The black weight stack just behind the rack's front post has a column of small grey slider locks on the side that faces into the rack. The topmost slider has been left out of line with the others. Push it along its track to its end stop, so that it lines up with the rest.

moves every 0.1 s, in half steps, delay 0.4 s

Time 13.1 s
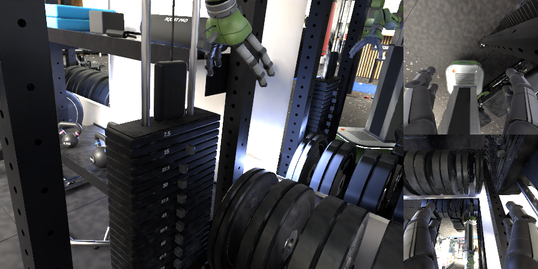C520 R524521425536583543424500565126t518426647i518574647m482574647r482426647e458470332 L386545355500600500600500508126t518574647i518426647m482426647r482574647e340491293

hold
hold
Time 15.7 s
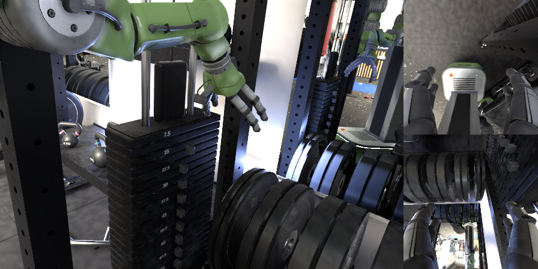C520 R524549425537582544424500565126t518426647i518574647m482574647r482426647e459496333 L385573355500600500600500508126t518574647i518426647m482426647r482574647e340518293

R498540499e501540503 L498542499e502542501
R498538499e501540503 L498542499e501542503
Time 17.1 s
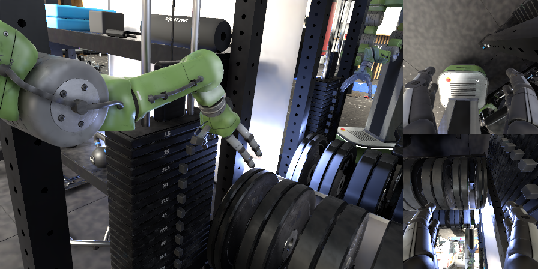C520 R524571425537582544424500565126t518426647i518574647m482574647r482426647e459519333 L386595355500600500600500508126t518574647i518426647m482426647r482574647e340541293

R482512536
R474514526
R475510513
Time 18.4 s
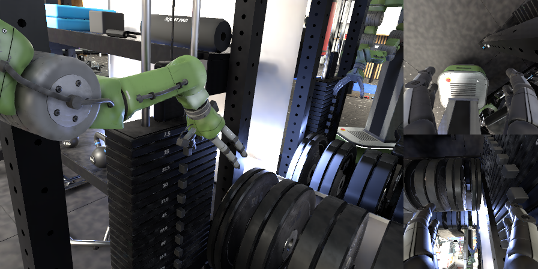C520 R516575430537582544424500565126t518426647i518573647m482574647r482426647e455520335 L386595355500600500600500508126t518574647i518426647m482426647r482574647e340541293

hold
hold
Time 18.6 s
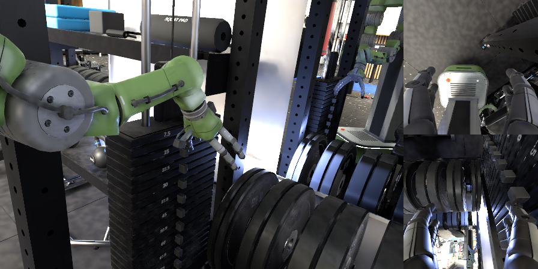C520 R514575428537582544424500565126t518426647i518573647m482574647r482426647e453522333 L386595355500600500600500508126t518574647i518426647m482426647r482574647e340541293

R505500496i500503499
R519494496
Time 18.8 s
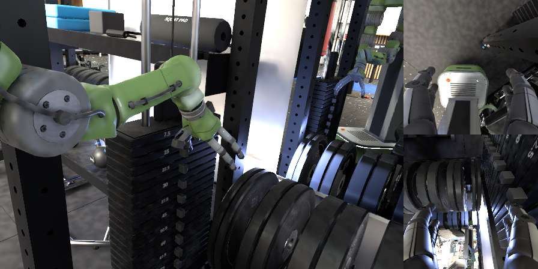C520 R514575427538582544425499566126t518426647i518573647m482574647r482426647e453523332 L386595355500600500600500508126t518574647i518426647m482426647r482574647e340541293

R535482482
R546468465i500499500
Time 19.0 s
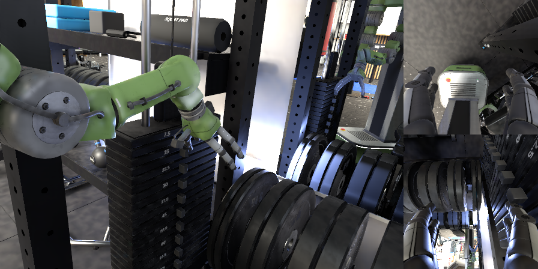C520 R514574427538582543425500566126t518426647i518573647m482574647r482426647e452523332 L386595355500600500600500508126t518574647i518426647m482426647r482574647e340541293

R551458447
R550452430i500498501
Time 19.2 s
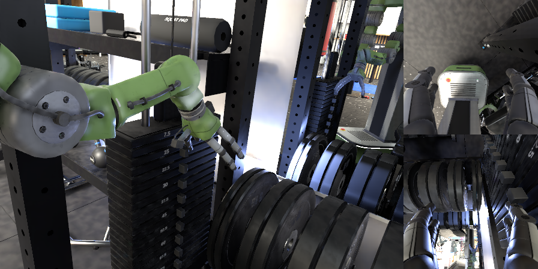C520 R514575427538582543425500566126t518426647i518574646m482574647r482426647e453523332 L386595355500600500600500508126t518574647i518426647m482426647r482574647e340541293

R539452416
R525454412
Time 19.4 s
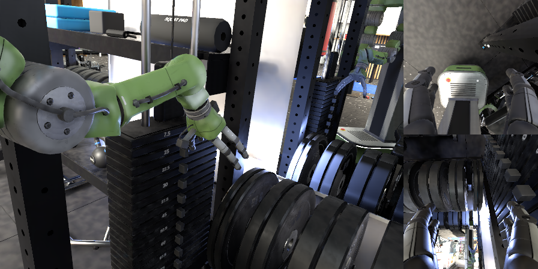C520 R518573426538582543424500565126t518426647i518576646m482574647r482426647e455522332 L385595355500600500600500508126t518574647i518426647m482426647r482574647e340541293

R516464427
R509476449
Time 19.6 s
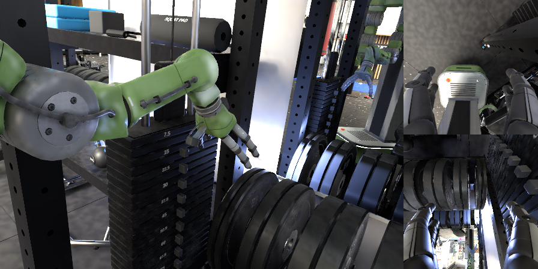C520 R523569420537582544424500565126t518426647i518575646m482574647r482426647e457523329 L386595355500600500600500508126t518574647i518426647m482426647r482574647e340541293

R504488474
R501496491
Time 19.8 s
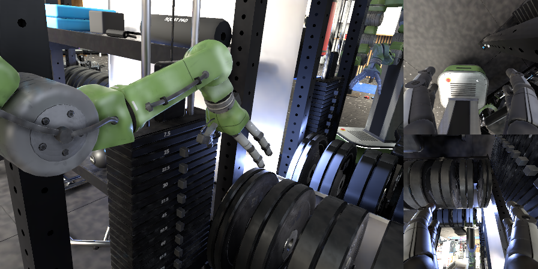C520 R528564412537582544424500565126t518426647i518574647m482574647r482426647e458525324 L386595355500600500600500508126t518574647i518426647m482426647r482574647e340541293

R498496499500500500500
hold
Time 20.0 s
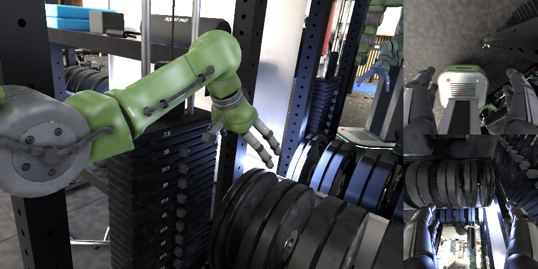C520 R530560403537582544424500565126t518426647i518574647m482574647r482426647e457527319 L386595355500600500600500508126t518574647i518426647m482426647r482574647e340541293

hold
hold
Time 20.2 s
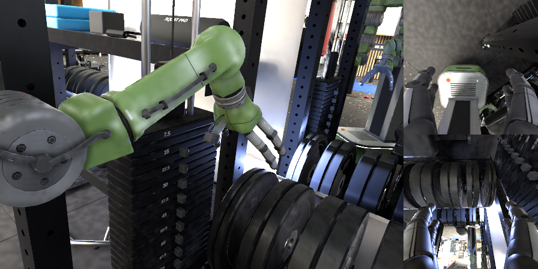C520 R531559400537582544424500565126t518426647i518574647m482574647r482426647e457528317 L386595355500600500600500508126t518574647i518426647m482426647r482574647e340541293

hold
hold
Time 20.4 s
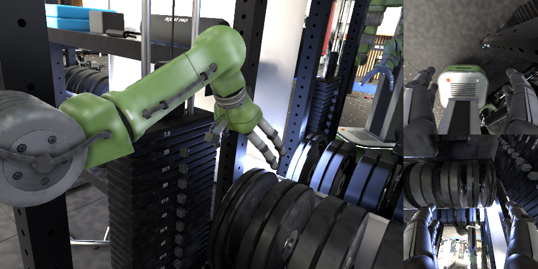C520 R531559400537582544424500565126t518426647i518574647m482574647r482426647e457528317 L386595355500600500600500508126t518574647i518426647m482426647r482574647e340541293

hold
R499498497
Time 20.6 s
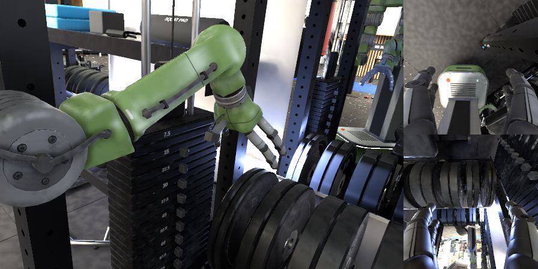C520 R531559400537582544424500565126t518426647i518574647m482574647r482426647e457528317 L386595355500600500600500508126t518574647i518426647m482426647r482574647e340541293

hold
hold
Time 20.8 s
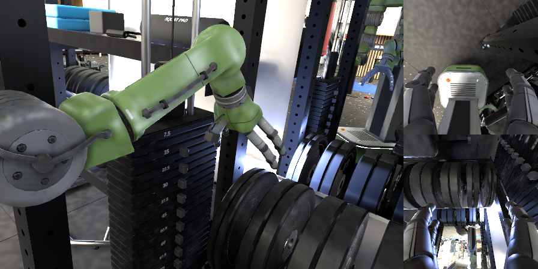C520 R531559400537582544424500565126t518426647i518574647m482574647r482426647e457528317 L386595355500600500600500508126t518574647i518426647m482426647r482574647e340541293

hold
hold
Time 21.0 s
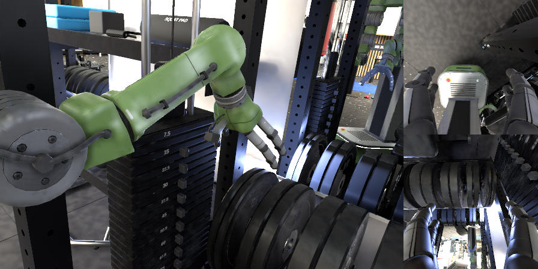C520 R531559400537582544424500565126t518426647i518574647m482574647r482426647e457528317 L386595355500600500600500508126t518574647i518426647m482426647r482574647e340541293

hold
hold
